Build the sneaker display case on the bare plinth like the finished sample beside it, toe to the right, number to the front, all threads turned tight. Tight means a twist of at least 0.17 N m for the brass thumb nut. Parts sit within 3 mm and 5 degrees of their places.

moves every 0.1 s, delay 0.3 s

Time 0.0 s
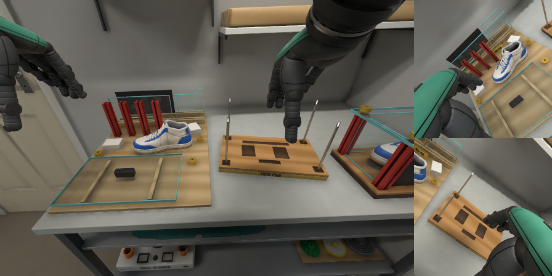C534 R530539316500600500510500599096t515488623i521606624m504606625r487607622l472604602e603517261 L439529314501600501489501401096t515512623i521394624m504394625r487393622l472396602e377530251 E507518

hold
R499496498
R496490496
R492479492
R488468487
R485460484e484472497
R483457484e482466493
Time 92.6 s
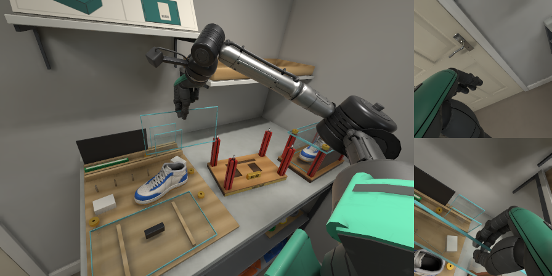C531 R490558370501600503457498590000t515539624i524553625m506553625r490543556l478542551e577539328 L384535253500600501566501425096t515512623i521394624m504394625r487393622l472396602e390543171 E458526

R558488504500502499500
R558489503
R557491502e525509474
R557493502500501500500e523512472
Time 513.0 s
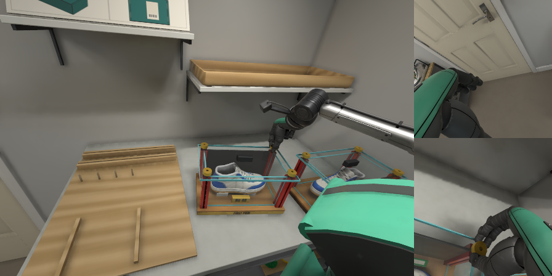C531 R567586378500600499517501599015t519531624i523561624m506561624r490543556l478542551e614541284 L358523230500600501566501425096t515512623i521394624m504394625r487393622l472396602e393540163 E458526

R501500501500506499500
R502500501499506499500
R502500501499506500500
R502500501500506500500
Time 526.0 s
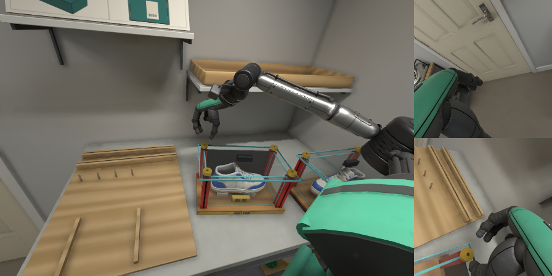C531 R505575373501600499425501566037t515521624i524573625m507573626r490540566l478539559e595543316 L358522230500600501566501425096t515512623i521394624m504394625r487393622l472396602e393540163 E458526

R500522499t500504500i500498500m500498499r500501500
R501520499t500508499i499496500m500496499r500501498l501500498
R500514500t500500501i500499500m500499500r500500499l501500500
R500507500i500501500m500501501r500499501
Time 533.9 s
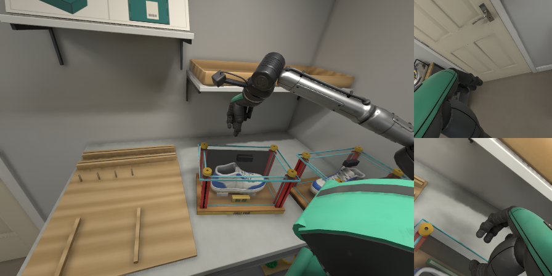C531 R528569373500600499490501599036t515522624i524572626m506572625r490540566l478539559e603540306 L358522230500600501566501425096t515512623i521394624m504394625r487393622l472396602e393540163 E458526

B479530455
B475536447
B474538443
B475537445
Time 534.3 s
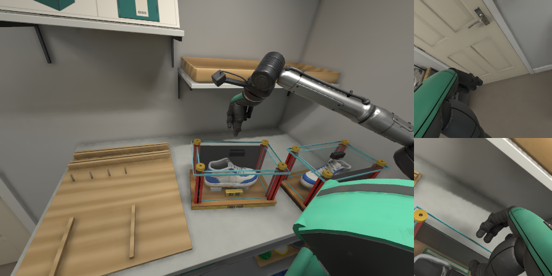C532 R528569372500600499490501599036t515522624i524572626m506572625r490540566l478539559e601540308 L358522230500600500566501425096t515512623i521394624m504394625r487393622l472396602e394540161 E458526

B479532452
B483524463
B490513477
hold
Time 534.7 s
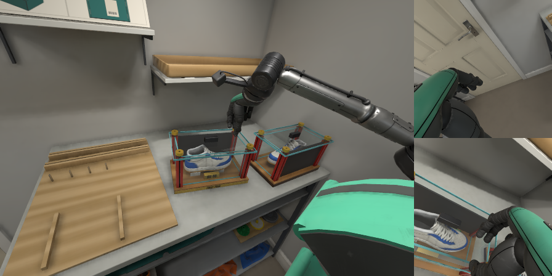C531 R528568373500600500490500599036t515522624i524572626m506572625r490540566l478539559e602540311 L358522230500600501566501425096t515512623i521394624m504394625r487393622l472396602e394540163 E458526

hold
hold
hold
hold
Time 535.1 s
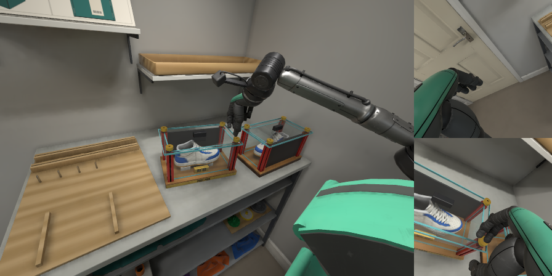C531 R528568373500600500490500599036t515522624i524572626m506572625r490540566l478539559e603540307 L358523230500600501567501425096t515512623i521394624m504394625r487393622l472396602e393540163 E458526

hold
hold
hold
hold
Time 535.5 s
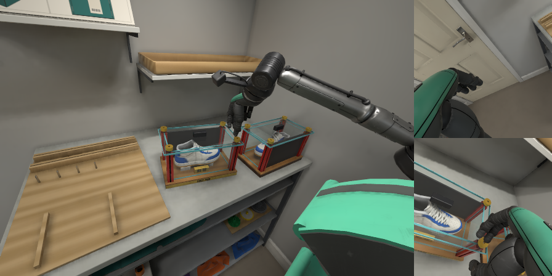C531 R528569373500600499490501599036t515522624i524572626m506572625r490540566l478539559e603540307 L358522230500600501566501425096t515512623i521394624m504394625r487393622l472396602e393540163 E458526

hold
R502500504500498500500t500499501i500501500m500501500
R506501510500496500500
R512503519500493500500t500499500
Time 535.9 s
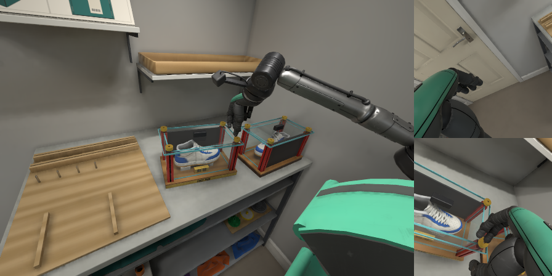C531 R528569373500600499490501599036t515522624i524572626m506572625r490540566l478539559e603540306 L358522230500600501566501425096t515512623i521394624m504394625r487393622l472396602e393540162 E458526

R516505526500490500500
R517509528500488500500
R514511524501487500500
R509510515501490500500
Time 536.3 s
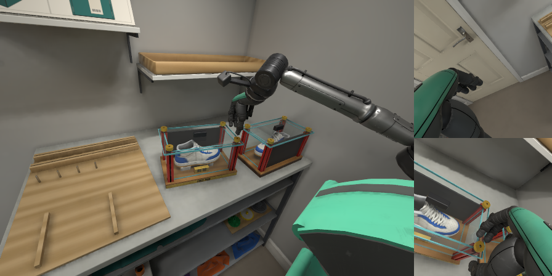C531 R531569378500600499483501599038t515521625i524573626m506573625r490540566l478539559e603540306 L358522230500600501566501425096t515512623i521394624m504394625r487393622l472396602e393540163 E458526

R504506507501494500500
R501503502500497500500
hold
hold
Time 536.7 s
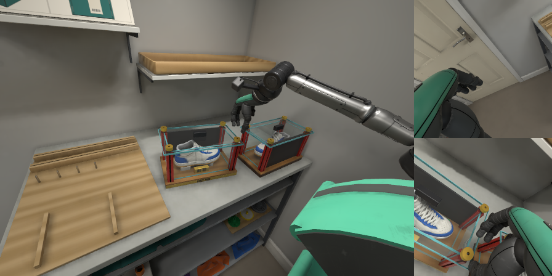C531 R535574386500600499468501595038t515521624i524573626m506573625r490540566l478539559e604540305 L358522230500600501566501425096t515512623i521394624m504394625r487393622l472396602e393540163 E458526

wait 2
R500507500t500502500i500498500m500498500
R500514500t500504500i500497500
R500522500t500502500i500498500
R499524500501500500500t500504499i500497499m500498499
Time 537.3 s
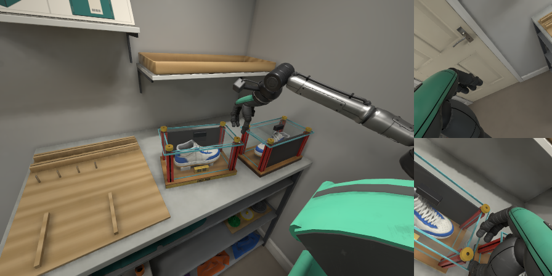C531 R535574387500600499466501594038t515520624i524573626m506573625r490540566l478539559e604540305 L358522230500600501566501425096t515512623i521394624m504394625r487393622l472396602e393540163 E458526

R500521500t500499500i500500499m500499500
R500515500t500499500i500501500
R500507500i500501501
hold
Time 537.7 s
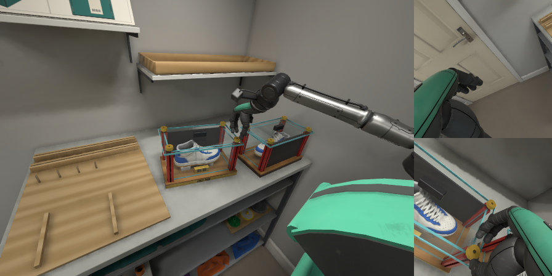C531 R535582387500600499466501594032t515524624i524570625m506571625r490540566l478539559e604540304 L358522230500600501566501425096t515512623i521394624m504394625r487393622l472396602e393540163 E458526

hold
hold
R500499500500501500500t500502501i500496500m500497500
Rt500507501i500491500m500492500
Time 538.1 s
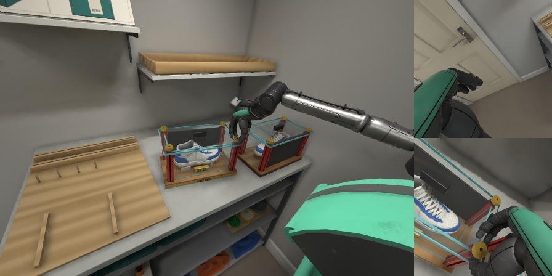C531 R535586387500600500466500594033t515523624i524571626m506570625r490540566l478539559e605540304 L358522230500600501566501425096t515512623i521394624m504394625r487393622l472396602e393540163 E458526

R500500500500501500500t500511500i500488500m500488500
R500500500500501500500t500511500i500493500m500495500
R500500500500502500500t500503500i500495500
R500500500500503500500t501512496i499495498m500494497r500500499
R500500500500507500500t502522491i498489495m500488494r500500497l501500498
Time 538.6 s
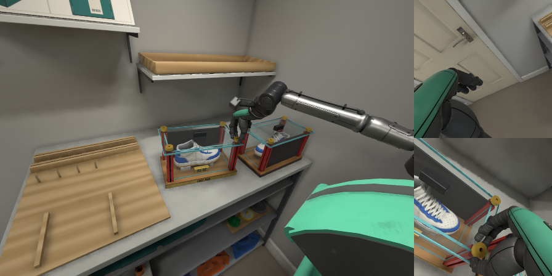C531 R535585387500600500467500595021t515528625i524563626m506564626r490540566l478539559e605540304 L358522230500600501566501425096t515512623i521394624m504394625r487393622l472396602e393540163 E458526

R500500500500512500500t502520493i498491496m500489495
R501499500500517500500i498491497r500500497l501501497
R501499500500519500500t502522493i498490497m499488496r500500497
R501499500500518500500t502523492i498489496m499487495r500500497l500500498
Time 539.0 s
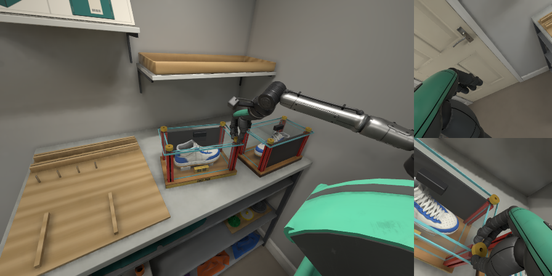C531 R535586387500600500472500596016t515530624i524560626m506563625r490540565l478539559e604540304 L358522230500600501566501425096t515512623i521394624m504394625r487393622l472396602e393540163 E458526

R501499500500516500500r500500497l500500498
R501499500500515500500t502522493m499488495r500500497l500500498
R501499500500515500500
R501499500500515500500t502521493i499490497r500501497l500501498
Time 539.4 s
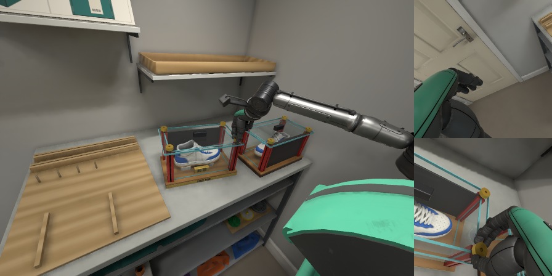C531 R535586387500600500496500600016t515531624i524560625m506563626r490540561l479540556e603540307 L358522230500600501566501425096t515512623i521394624m504394625r487393622l472396602e393540163 E458526

R501499500500515500500
R501499500500515500500t502519494i498491497m500489496l500501498
R501499500500515500500m500490496r500501499
R501500499500515500500t502518494i498492497
